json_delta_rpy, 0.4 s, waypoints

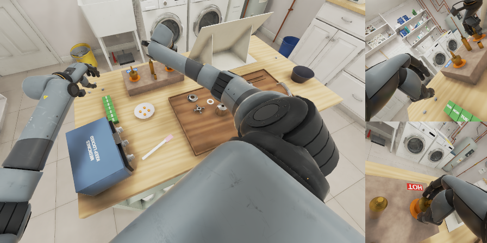R 702 -456 88, 0 -1 -100, 60 -80 0, 42, tips 15 16 124, 26 75 125, 6 74 125, -13 41 58. L 744 -79 148, 33 -33 -89, -62 63 -47, 32, tips 17 -23 124, 26 -71 125, 6 -71 124, -15 -71 121. Base. Head -40 57. Camera 104 -46 588, 42 -36 -83, -65 -76 0

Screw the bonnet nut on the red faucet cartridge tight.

{"right": {"position": {"x": -1.0, "y": -0.3, "z": -0.4}, "rotation": {"roll": 0.8, "pitch": 0.2, "yaw": 46.3}, "grip": 0.43, "thumb": {"thumb_x": 0.9, "thumb_y": 1.3, "thumb_z": 0.0}, "index": {"index_x": -0.2, "index_y": 0.7, "index_z": 0.0}, "middle": {"middle_x": 0.0, "middle_y": 1.5, "middle_z": 0.0}, "ring": {"ring_x": 0.0, "ring_y": -1.0, "ring_z": 6.2}}, "left": {"position": {"x": 0.2, "y": 0.2, "z": -0.7}, "rotation": {"roll": -0.3, "pitch": -0.5, "yaw": 0.2}, "grip": 0.32, "thumb": {"thumb_x": 0.1, "thumb_y": 0.3, "thumb_z": 0.0}, "index": {"index_x": 0.3, "index_y": -0.2, "index_z": 0.1}, "middle": {"middle_x": 0.0, "middle_y": 0.5, "middle_z": 0.3}, "ring": {"ring_x": -0.4, "ring_y": 0.1, "ring_z": 0.0}}, "base": {"forward": -0.1, "left": 0.0, "turn_left": -0.1}}
